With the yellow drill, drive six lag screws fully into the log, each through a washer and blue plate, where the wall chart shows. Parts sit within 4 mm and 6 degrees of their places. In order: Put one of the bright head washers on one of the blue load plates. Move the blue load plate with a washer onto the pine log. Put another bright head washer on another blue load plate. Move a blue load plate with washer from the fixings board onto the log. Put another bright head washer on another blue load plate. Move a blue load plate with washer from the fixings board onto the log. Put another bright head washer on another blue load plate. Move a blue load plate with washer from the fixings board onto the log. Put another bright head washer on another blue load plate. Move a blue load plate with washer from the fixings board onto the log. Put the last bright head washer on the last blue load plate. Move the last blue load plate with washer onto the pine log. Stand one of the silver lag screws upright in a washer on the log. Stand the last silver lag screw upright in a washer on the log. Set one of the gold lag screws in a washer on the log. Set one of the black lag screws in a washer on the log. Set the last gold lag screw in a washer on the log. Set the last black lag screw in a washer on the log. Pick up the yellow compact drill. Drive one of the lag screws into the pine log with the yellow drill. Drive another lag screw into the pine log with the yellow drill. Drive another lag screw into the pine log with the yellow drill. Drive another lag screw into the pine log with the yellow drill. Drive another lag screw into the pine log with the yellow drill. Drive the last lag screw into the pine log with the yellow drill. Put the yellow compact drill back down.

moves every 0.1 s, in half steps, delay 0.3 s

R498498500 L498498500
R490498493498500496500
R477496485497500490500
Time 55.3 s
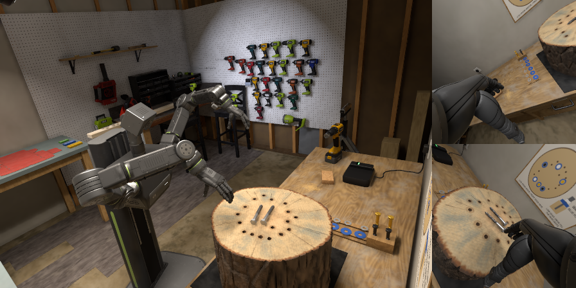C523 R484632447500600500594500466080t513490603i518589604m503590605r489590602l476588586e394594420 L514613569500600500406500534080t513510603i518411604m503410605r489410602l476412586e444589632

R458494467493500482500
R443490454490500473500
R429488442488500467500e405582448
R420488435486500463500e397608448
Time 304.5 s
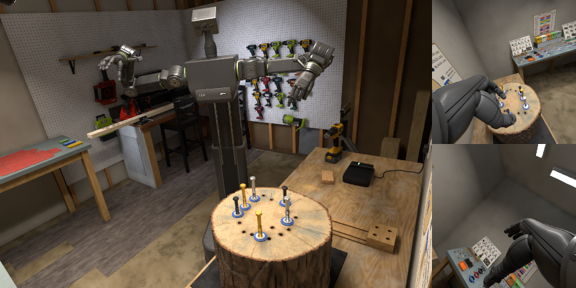C523 R384527560485577438482436425080t513490603i518589604m503590605r489590602l476588586e369557657 L563567494462590519549503587021t512484604i512437605m505463562r491466555l482467550e613546575

B434532482
B434532482
B435531482
B436530483
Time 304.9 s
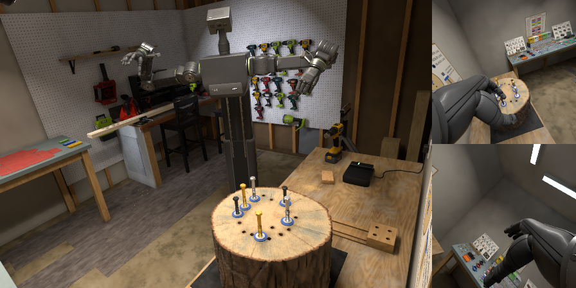C523 R399527590482577438478436426080t513490603i518589604m503590605r489590602l476588586e390557688 L575567515463590521553503584021t512484604i512437605m505463562r491466555l482467550e629546593

B437529483
B439529484
B442528484
B446526485
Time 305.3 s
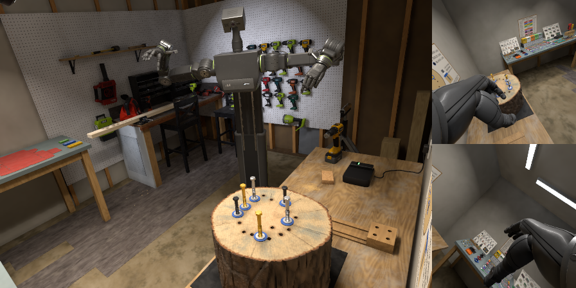C523 R417527619479577440475436428080t513490603i518589604m503590605r489590602l476588586e413557718 L588567535464590523558503582021t512484604i512437605m505463562r491466555l482467550e646546610

B449524486
B453522488
B458519489
B463517490
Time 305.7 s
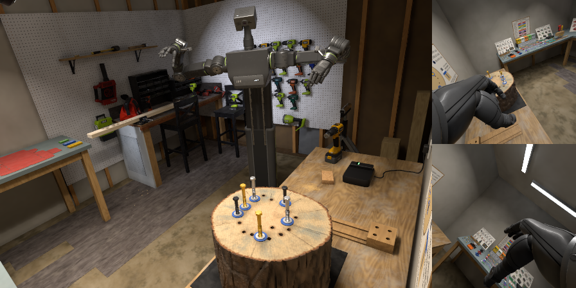C523 R433527644476577440471436429080t513490603i518589604m503590605r489590602l476588586e433557742 L600567552465590524561503579021t512484604i512437605m505463562r491466555l482467550e661546624

B468515491
B473513493
B479510494
B485507496
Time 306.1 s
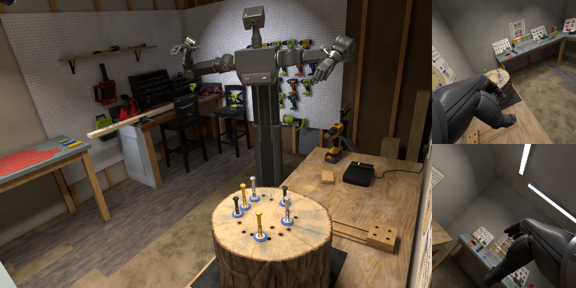C523 R444527659474577441469436430080t513490603i518589604m503590605r489590602l476588586e445557755 L608567562465590525564503577021t512484604i512437605m505463562r491466555l482467550e670546631

B491504498
hold
hold
hold
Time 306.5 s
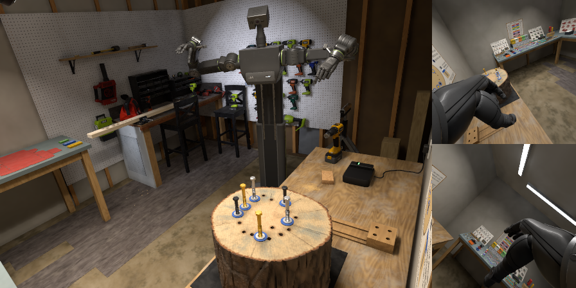C523 R450527667473577442468436430080t513490603i518589604m503590605r489590602l476588586e454557764 L613567568466590526565503576021t512484604i512437605m505463562r491466555l482467550e677546636

hold
hold
hold
hold
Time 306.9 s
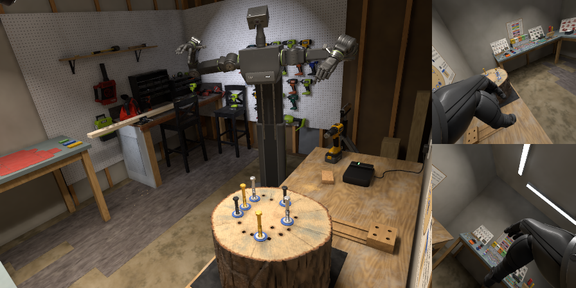C523 R449527666473577442468436430080t513490603i518589604m503590605r489590602l476588586e454557765 L612567567466590526565503576021t512484604i512437605m505463562r491466555l482467550e677546637

hold
hold
Rt501500500i500501500
Rt520513502i501508497m500504499r500501500
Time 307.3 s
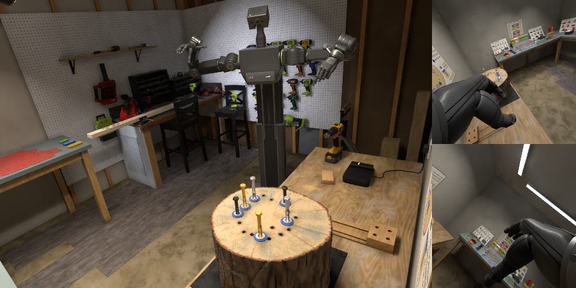C523 R450527667473577442468436430080t513490603i518589604m503590605r489590602l476588586e454557765 L613567568466590526565503576021t512484604i512437605m505463562r491466555l482467550e677546637

Rt544538495i502516491m500514497r499508497l499502499
Rt549563479i504529480m500527490r498517492l496504497
Rt526576463i504527479m500529487r497521488l493510492
Rt496564464i503517485m500524484r497522485l491515485
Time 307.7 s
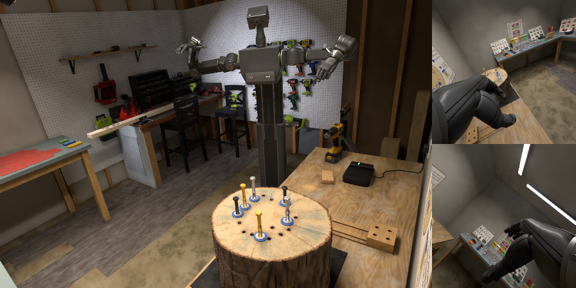C523 R450527666473577442468436430080t533501605i518595602m503594604r489592602l476588586e454557765 L613567567466590526565503576021t512484604i512437605m505463562r491466555l482467550e677546637

Rt484539476m500513490r498512491l493512488
Rt489517488i500499501m500504496r499508493l497505495
Rt494503500i499476515m500488509r499501499l499502498
Rt497491510i497436511m501444518r501472515l501489508
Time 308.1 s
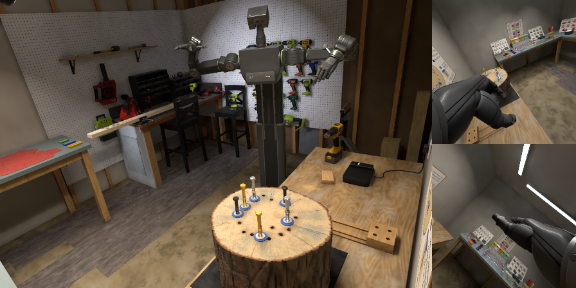C523 R450527666473577442468436430030t556580567i522619584m503626588r486617587l468600576e454557765 L613567567466590526565503576021t512484604i512437605m505463562r491466555l482467550e677546637

Rt491481518i495420481m501413491r504427507l506455512
Rt482473520i496443457m501424460r506416472l513432490
Rt482481511i498476461m500460450r505443449l512444465
Rt487487506l510474460
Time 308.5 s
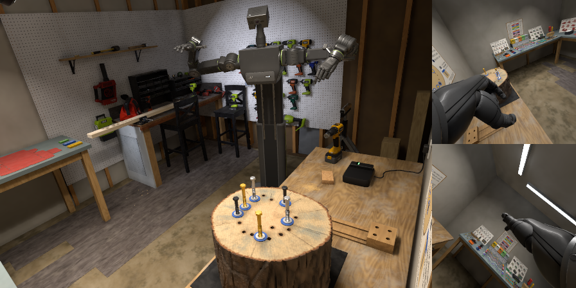C523 R450527667473577442468436430000t550580570i520575601m504593605r486604596l468595580e454557765 L613567568466590526565503576021t512484604i512437605m505463562r491466555l482467550e677546637

Rt494496501i500500495l504497476
Rt498497501i500501496m500500496r500501495
Rt506492508i500497502m501499505r500499506l501500505
Rt502475515i500498503m501501508r500500507l501500506
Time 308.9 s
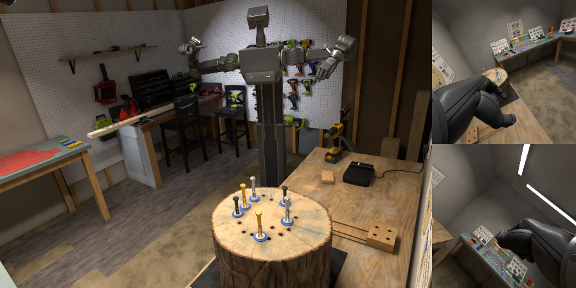C523 R450527667473577442468436430000t531557586i517534557m504534556r492531551l482531549e454557765 L613567567466590526565503576021t512484604i512437605m505463562r491466555l482467550e677546637

Rt495475514i501501507r499500507l499500506
Rt490472512i501502508m500502508r499501508l498501507
Rt486466507i501502508m499503508r499502508l498501507
Rt487466503i500503507m499503508r499502508l498502507
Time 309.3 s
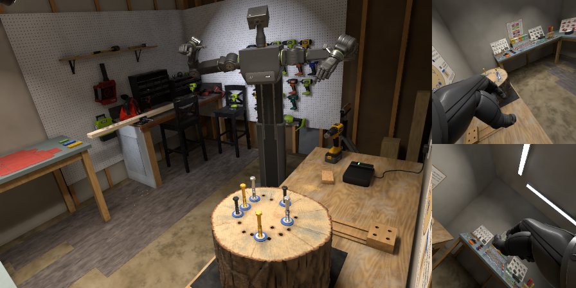C523 R450527667473577442468436430000t532538598i517533559m505534562r492531557l482531553e454557765 L613567568466590526565503576021t512484604i512437605m505463562r491466555l482467550e677546637

Rt491465498i500504508m500504508r500503508l499503507
Rt495469493i500504507m500504508r500504508l499504507
Rt498476492i500505507m500505508r500504508l500504506
Rt499484493i500506507m500506508r500505508l500505506
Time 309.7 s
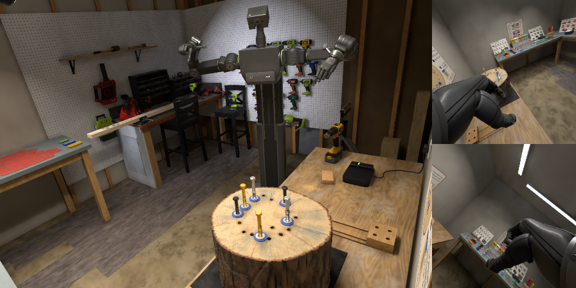C523 R450527667473577442468436430024t517500605i518537569m504537571r490533566l479533561e454557765 L613567568466590526565503576021t512484604i512437605m505463562r491466555l482467550e677546637

Rt499491495i500506507m500507508r500506508l500505506
Ri500507507m500507507r500507507l499506506
Ri500507506m500508507r500507507l497505505
Ri500508506m500509506r500508507l496506505
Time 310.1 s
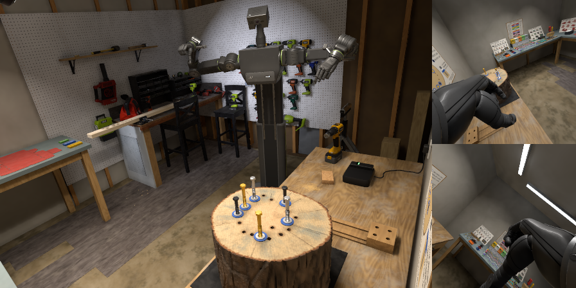C523 R450527667473577442468436430055t515476597i518543578m504544581r491539577l480539569e454557765 L613567568466590526565503576021t512484604i512437605m505463562r491466555l482467550e677546637

Ri500509505m500509506r500508506l497507505
Ri500509505m500510505r500509506l497507504
Ri500510504m500510505r499510505l497508504
R500500506i500510504m500511504r499510504l498509503
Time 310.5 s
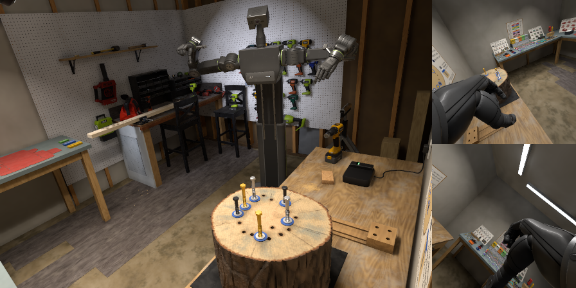C523 R450527667473577442468436430067t514474596i518552586m504554590r491548585l476546576e454557765 L613567568466590526565503576021t512484604i512437605m505463562r491466555l482467550e677546637

Ri500511503m499511503r499511504l498509503
Ri500511502m499512503r500511503l498510502
Ri500509502m500512502r500512502l500509501
R502498502i500506502m500512501r500512501l501507501
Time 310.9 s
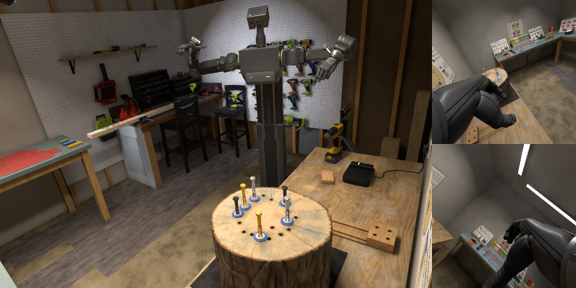C523 R449527667473577442468436430078t514474595i518563591m504565595r490559591l474555580e454557765 L613567567466590526565503576021t512484604i512437605m505463562r491466555l482467550e677546637

Ri500504502m500510501r499511501l502505501
Ri500503502m500508501l502504501
R502500498498500498500i500504502m500505501r500505501l503504501
R503504482494496492500i501504502m500505501r500504502l502503501
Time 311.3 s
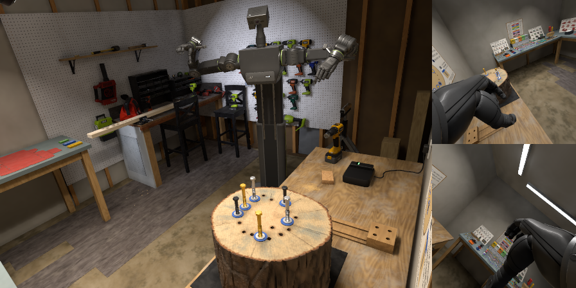C523 R450527667473577442468436430080t514474595i518574594m504582598r489575594l474566582e454557765 L613567568466590526565503576021t512484604i512437605m505463562r491466555l482467550e677546637

R509512456489492483500i501504502m500504501r500504502l501503501
R516526427484484469500i500504501m500504501r500504501l500503501
R526544399477478454500i500504501m500504501r500504501l500503501
R539564380474472438500i500504501m500504501r500504501l500503501
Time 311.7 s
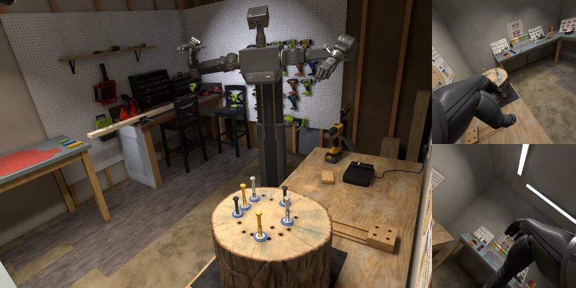C523 R450528665476576440467436431080t514474595i519578596m504588599r489581595l476570583e454557765 L613567568466590526565503576021t512484604i512437605m505463562r491466555l482467550e677546637

R554588373475466422500i500504501m500504501r500504501l500503501
R569612382478460408500i500504501m500504501r500504501l499503501
R582634401484456397500i500504501m500504501r500504500l499503500
R591646427491454391500i500504500m500504500r499504500l499504500
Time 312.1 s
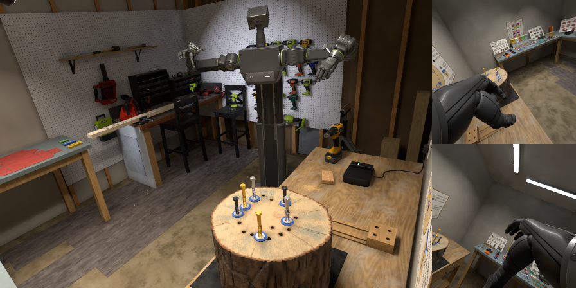C523 R456535647504572430459438434080t514474595i519584598m504593600r489586597l476573585e452552762 L613567567466590526565503576021t512484604i512437605m505463562r491466555l482467550e677546637

R595650460499454390500i500504500m500504500r499504500
R591644490507456392500i500504500m500505500r500504500l500503500e480504435
R583628511512460401500i500504500r500504500l500503500e484512441
R571606524515464417500i500504500m500504500r500504500l500503500
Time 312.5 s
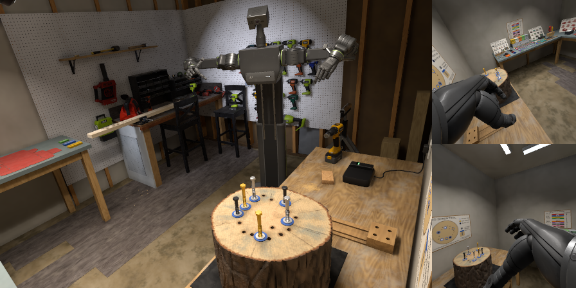C523 R473559630563544436446465423080t514474596i519589598m504599601r488592597l475578585e448546750 L613567567466590526565503576021t512484604i512437605m505463562r491466555l482467550e677546637

R554580529514472435500i501504500m500504499r500504500l500503500
R537550524511480459500i501504499m500505499r500504500l499503500
R519526515507490478500i501504499m500504499r500504499l499503500
Ri500504499m500504499r500505499l499503499
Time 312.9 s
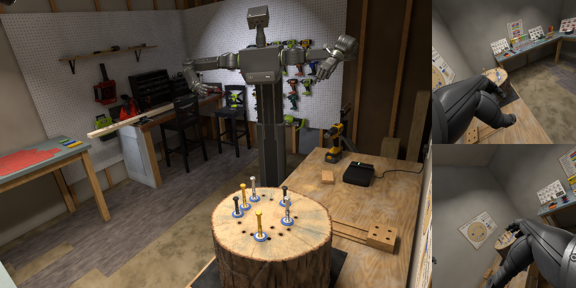C523 R486576633588509454454498411080t514474595i519595598m504604601r488597597l475582585e446548742 L613567567466590526565503576021t512484604i512437605m505463562r491466555l482467550e677546637

Ri500504499m500503499r499505498l500504499
Ri500504499r499504499l500504499
Ri500504499r499504498
Ri500504498m500501500r500503499l499504498
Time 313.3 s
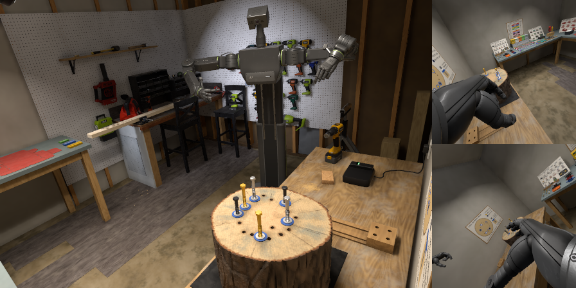C523 R489580635591502458458505409080t514474595i520601597m504610599r488604596l473588584e446548740 L613567568466590526565503576021t512484604i512437605m505463562r491466555l482467550e677546637

Ri500504498l499504498 Lt500501500i501499500
Ri500505497l499504498 Lt500506501i501493501m499500509r500500503l500501501
Rl499503498 Lt500515501i500483501m499492527r500501519l501502512
Rl499503498 Lt500522500i502480500m498468540r498481542l499492532
Ri500501499l499503498 Lt500521498i504483498m499449533r497453543l495467540
Li504490497m499455516r498450528l493445524
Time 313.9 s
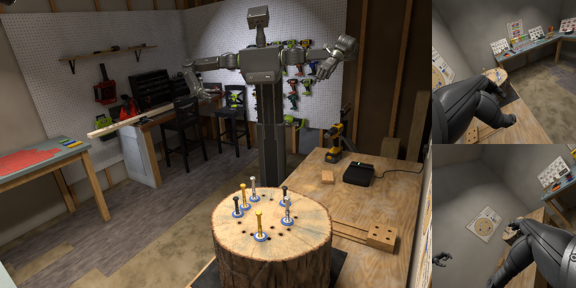C523 R489580635591502458458505409080t514474595i520608594m504611599r487607595l472593582e446548740 L613567567466590526565503576026t512487605i513433606m505464567r491466557l482468550e677546637

Lr500465507l493454506
Lm500491499r501484498l499476495
Li501497499m500497500r500490498l501492496
L506506508t500496501i501499500m500501500r500497499l501498499
